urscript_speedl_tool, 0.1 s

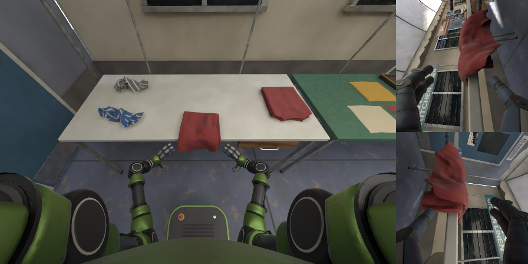R 171 741 388, -79 -15 60, -3 -96 -27, 105, tips 0 -61 145, 12 60 147, -12 60 147. L -161 735 388, 78 -15 61, -3 96 27, 105, tips 0 61 146, 12 -60 146, -12 -60 147. Base. Head 0 55. Camera 1518, 0 82 57, 100 0 0

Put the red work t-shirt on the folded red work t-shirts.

speedl(in_tool([0.006, -0.057, 0.003, -0.24, 0.29, -0.41]), a=5) # right
rq_move(44) # right
set_thumb([0.000, 0.000, 0.000]) # right
set_index([0.000, 0.000, 0.000]) # right
set_middle([0.000, 0.000, 0.000]) # right
speedl(in_tool([-0.006, 0.044, 0.008, 0.26, 0.30, 0.41]), a=5) # left
rq_move(43) # left
set_thumb([0.000, 0.000, 0.000]) # left
set_index([0.000, 0.000, 0.000]) # left
set_middle([0.000, 0.000, 0.000]) # left
set_base([0.000, 0.000, 0.00])
set_head([0.00, 0.00])
